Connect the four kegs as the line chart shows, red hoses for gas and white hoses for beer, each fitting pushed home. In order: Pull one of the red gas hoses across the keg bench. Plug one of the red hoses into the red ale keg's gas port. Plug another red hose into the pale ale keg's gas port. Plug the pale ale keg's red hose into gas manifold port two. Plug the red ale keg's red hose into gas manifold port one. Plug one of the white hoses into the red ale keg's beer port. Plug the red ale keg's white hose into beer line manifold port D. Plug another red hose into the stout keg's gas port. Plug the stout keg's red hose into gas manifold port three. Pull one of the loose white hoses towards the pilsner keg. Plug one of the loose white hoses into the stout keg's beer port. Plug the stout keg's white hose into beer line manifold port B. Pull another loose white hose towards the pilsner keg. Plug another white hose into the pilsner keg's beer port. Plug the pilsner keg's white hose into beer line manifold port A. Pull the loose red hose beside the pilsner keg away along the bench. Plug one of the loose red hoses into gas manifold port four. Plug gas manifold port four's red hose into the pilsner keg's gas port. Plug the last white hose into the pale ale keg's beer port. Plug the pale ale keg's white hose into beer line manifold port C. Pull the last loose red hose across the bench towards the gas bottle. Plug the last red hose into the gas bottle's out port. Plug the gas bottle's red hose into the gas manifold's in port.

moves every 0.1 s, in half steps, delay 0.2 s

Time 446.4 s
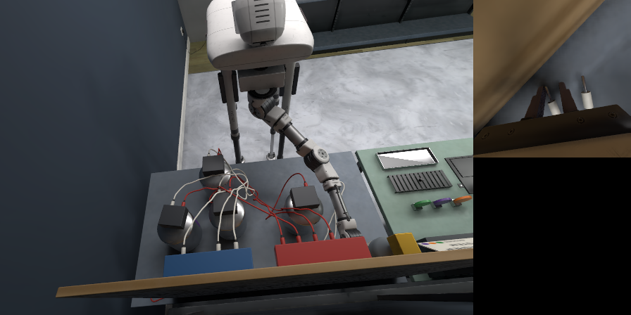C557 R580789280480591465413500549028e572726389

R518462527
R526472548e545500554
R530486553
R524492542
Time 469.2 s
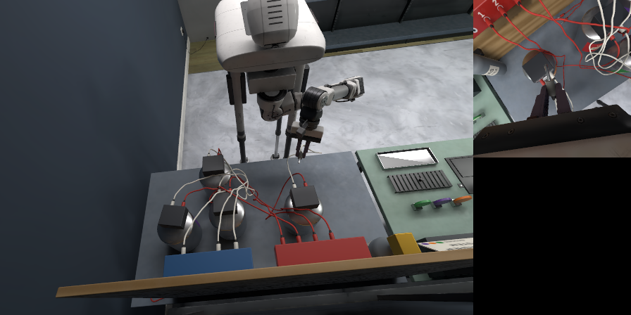C557 R538686369488592462406501533015e608667439

R360488450504500502500e434456329
R361492444503498500500e418480317
R365498436503494500500e401490324
R370502430503490500500e388496344
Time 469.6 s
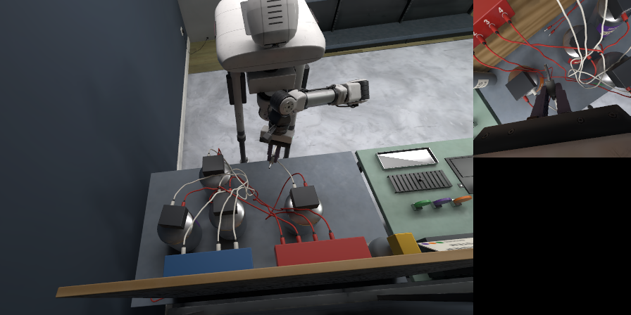C557 R510683360487593465406500534015e595657407

R377510422504488499500e381492372
R384516415506484498500e376506385
R390522407507480500500e376506405
R395528404507478500500
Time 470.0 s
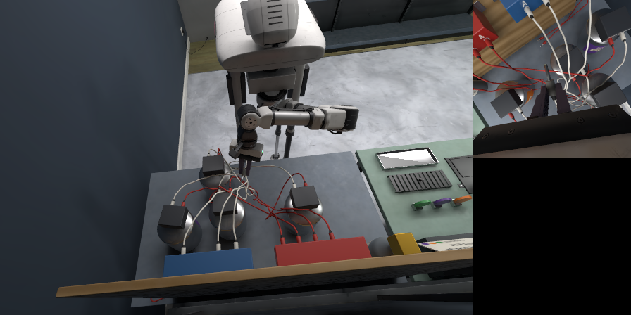C557 R484684346491594467404500527015e571656380

R400534400509476498500
R406540401509474498500
R416556401510474500500
R432570403511474502500
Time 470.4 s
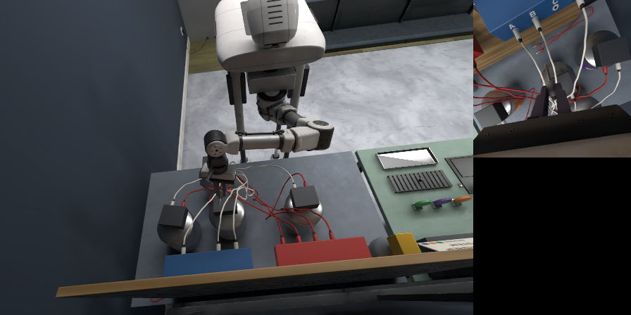C557 R463690327497596473401501511015e546657366

R457578410508478501500e424542472
R477574420506484501500e446538481
R494556435
R500536453
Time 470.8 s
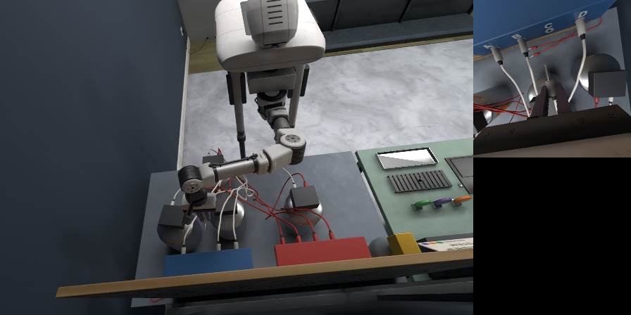C557 R451704308502598480400501495015e528665360

R502518473
hold
hold
hold
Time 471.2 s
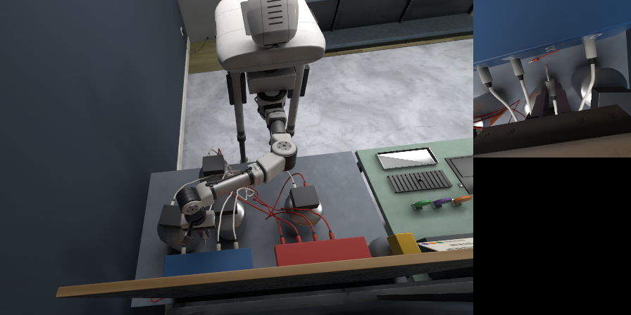C557 R451710300502598481400500493015e526668358

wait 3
R497498500
R493498498501500502500
R489498496
R488498497
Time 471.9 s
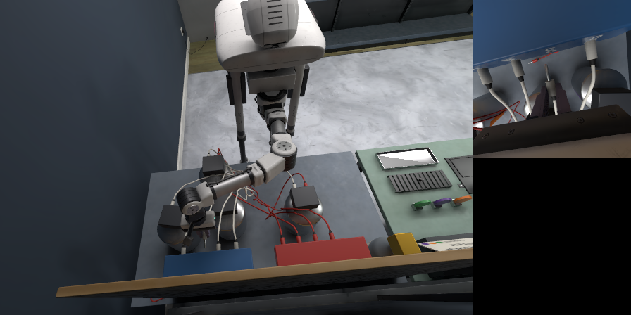C557 R450710300501598481400500493015e525668358

R488498497503500500500
R489498496
R494498492
R498500491
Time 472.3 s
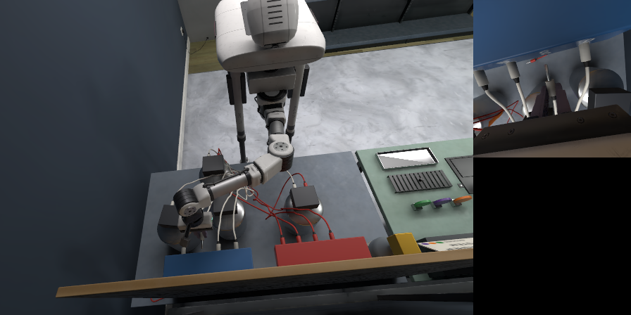C557 R448709300501598482400500493015e522669358

R500500490
R500500490
R500500490
R501500492
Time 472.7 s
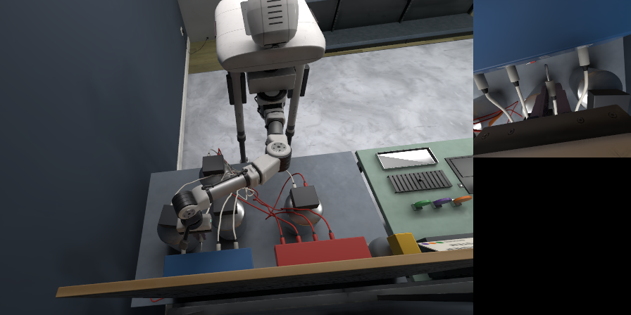C557 R447709298501598482400500493015e520669358

R501500492
R501500492
R500500490
R500500490
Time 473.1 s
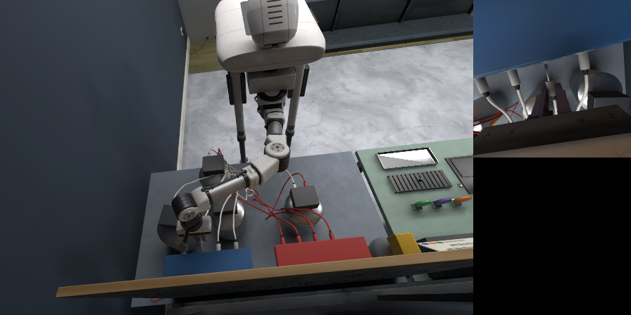C557 R448709296501598482400500493015e519670358

R501500492
R500500500
hold
hold
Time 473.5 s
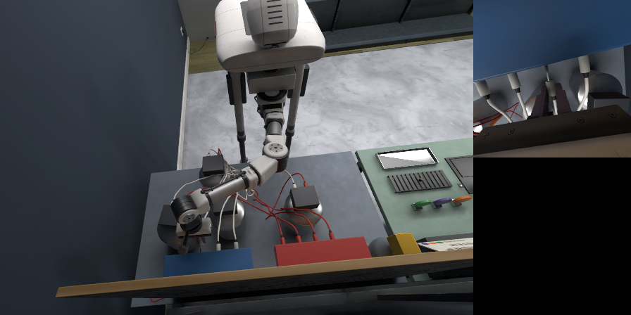C557 R448710295501598483400500493015e519670358

R500498500
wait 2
R500498497
R501498494
hold
R502498493497498500500
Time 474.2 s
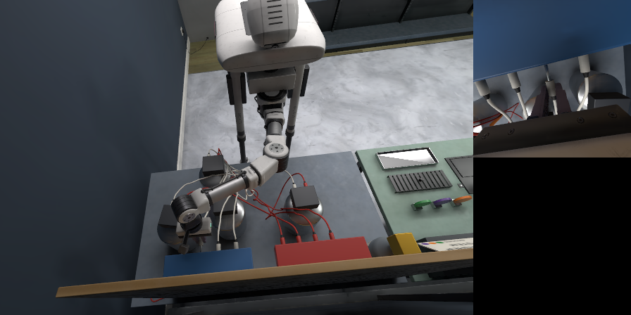C557 R448710295501598483400500493015e518670358

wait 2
R502500493
R501502492
R503502490
R503500490
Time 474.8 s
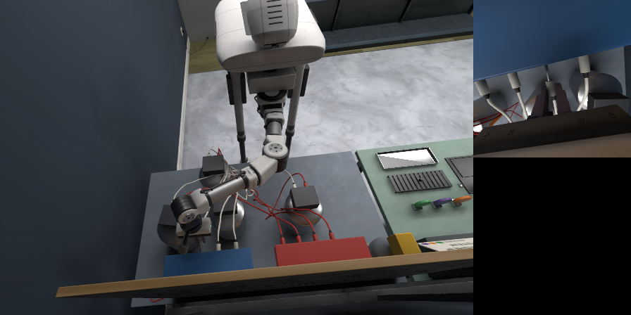C557 R447710295501598483400500493015e518670358

hold
R503498498
hold
hold
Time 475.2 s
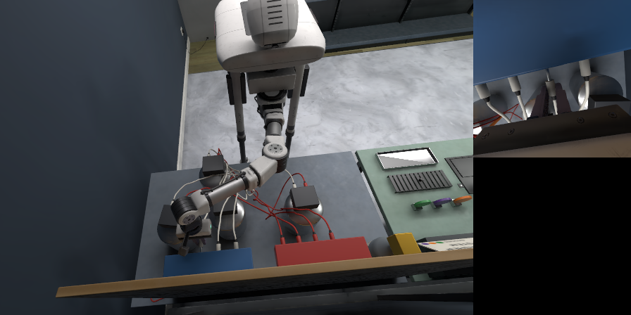C557 R448710294501598482400500493015e518670358

hold
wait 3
R501500494
R502500489
R502500476
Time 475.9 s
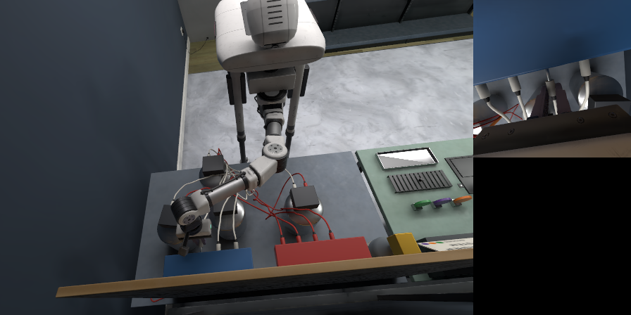C557 R448710294501598482400500493015e518670358

R503500468
R504500465
R504500469
hold
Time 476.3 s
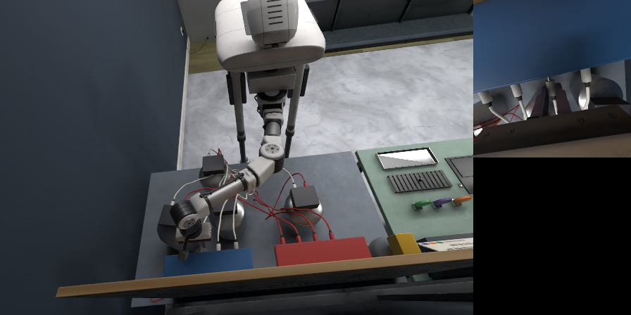C557 R448710291501599483400500492015e513671358

R501500492
hold
hold
R501500492
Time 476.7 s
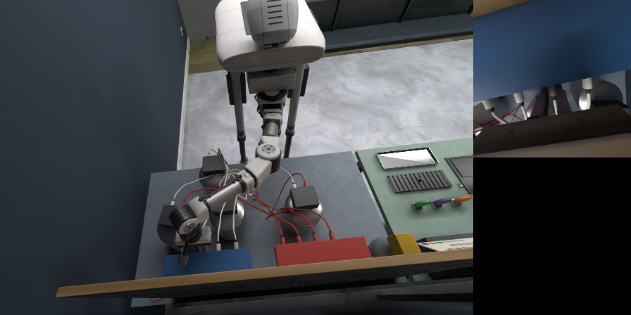C557 R448710288501599483400500492015e512672358

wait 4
R501500492497500500515
R501500494
hold
hold
hold
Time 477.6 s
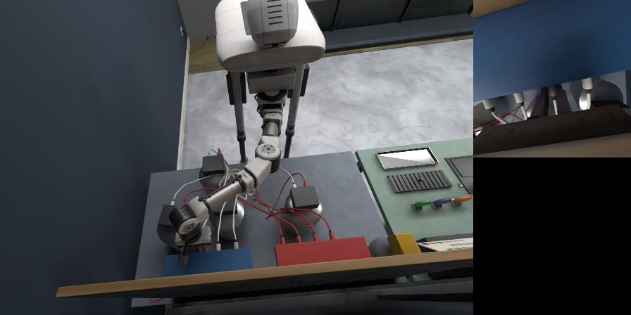C557 R448710288502598483400500492022e512672358

hold
R500500500
hold
hold
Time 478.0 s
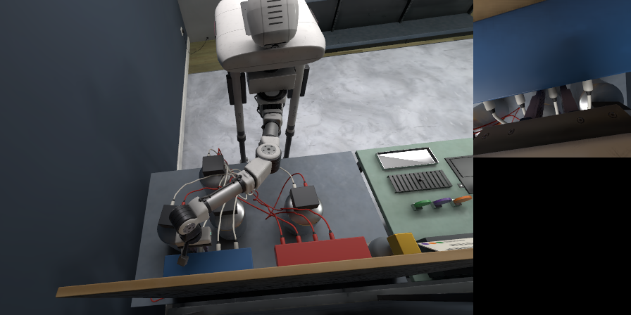C557 R448710287501598482400500492030e512671358

hold
R499484508500500500497
R499468516500500500494
R504448525498500501500
R513436530496500501500e530460510
R530430537492500499500e555452514
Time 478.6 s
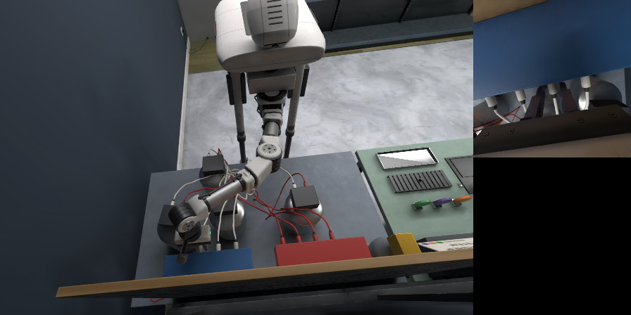C557 R448706289501598482400500493030e514669358

R547428540489500498500e572452516
R552434539487498500500e576458518
R548442534489498498500e566464521
R535458526492500499500e546472518
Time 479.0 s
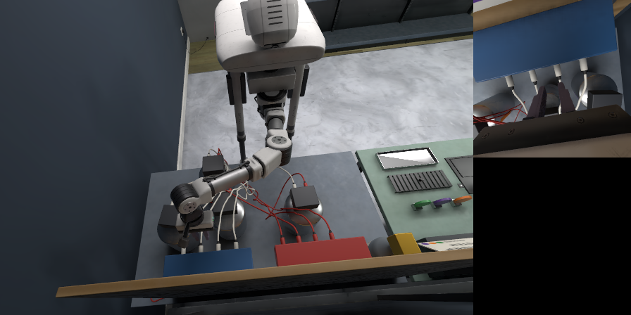C557 R456690298502596474400500492024e527659362

R523470518494500499500
R512486509
hold
hold
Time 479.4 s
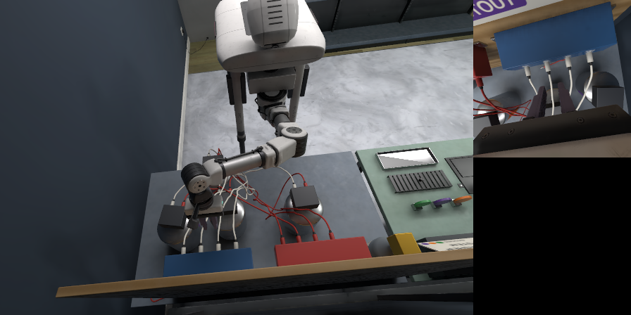C557 R462684302502595469400500492024e534655364

hold
B500499500
B500496500
B501492500
B502487500
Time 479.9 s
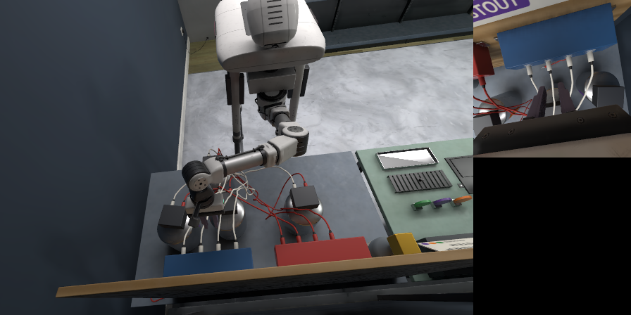C557 R461684302502595469400500492024e534655364

B502482500
B502477500
B503473500
B503470500
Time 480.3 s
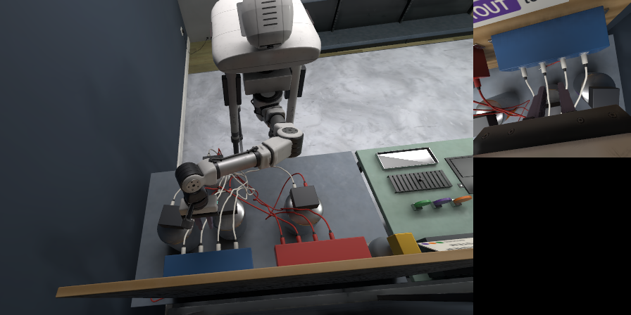C557 R455684300502595469400500492024e527655363

R499500498 B504467500
B504463500
B504460500
B504458500
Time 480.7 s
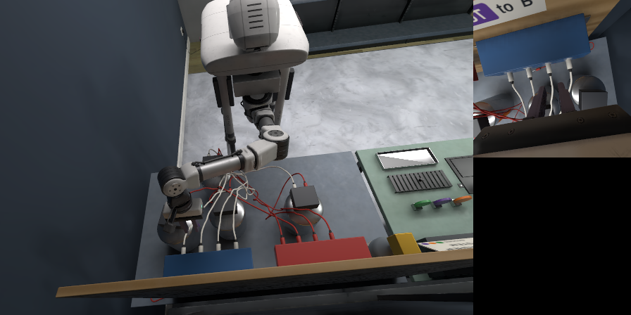C557 R442683298502595469400500492024e514655360

B505456500
B505455500
B505454500
B505453500
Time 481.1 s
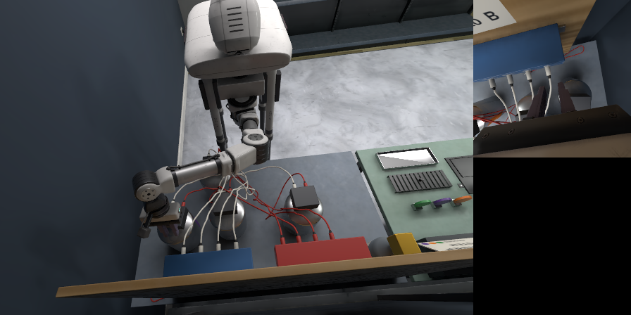C557 R424683294502595469400500492024e496655357

B505453500
B505453500
B505454500
B505456500
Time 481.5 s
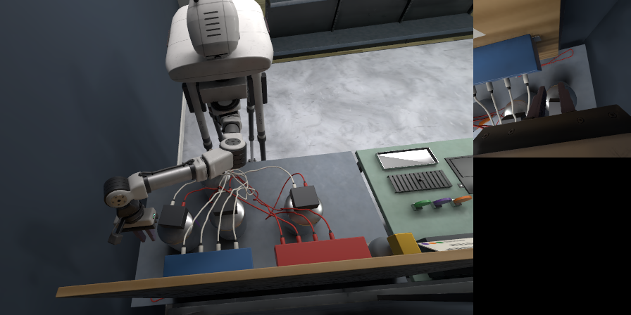C557 R405684291503595469400500492024e477655353

B505458500
B504460500
B504462500
B504465500
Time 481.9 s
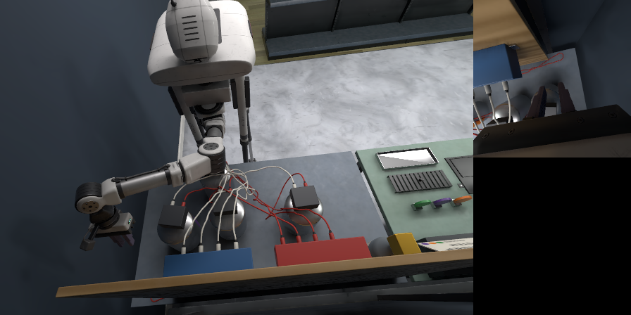C557 R388684287503595469400500492024e460655350

B503469500
B503473500
B502477500
B502481500
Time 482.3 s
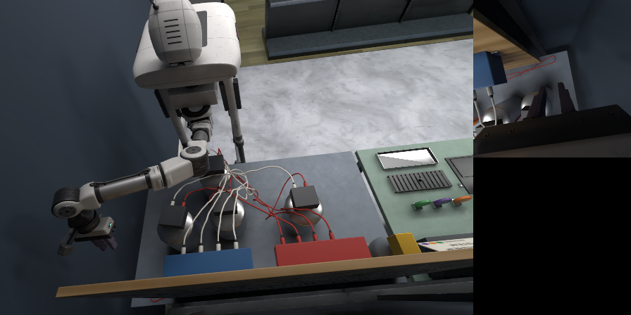C557 R375684285503595469400500492024e447655348

B501486500
B501490500
hold
hold
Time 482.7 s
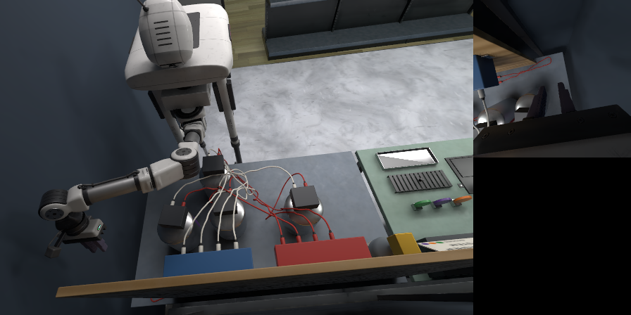C557 R369684284503595469400500492024e441655346

hold
hold
hold
R499504498
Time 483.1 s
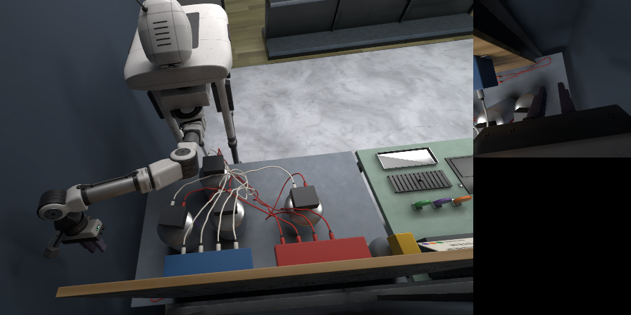C557 R369683284503595469400500492024e441655346

R501518494
R503540490497500500500
R504568482
R505590476496500501500e520538487
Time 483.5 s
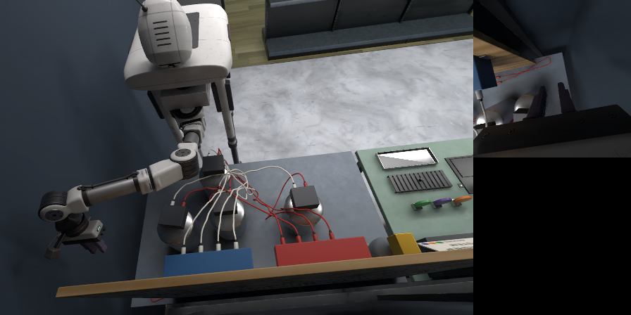C557 R369687283503595469400500492024e442657345

R508608471496500501500e522546486
R510616470494500499500e521554484
R507620470494500499500e515556484
R506622468494500499500e512556486
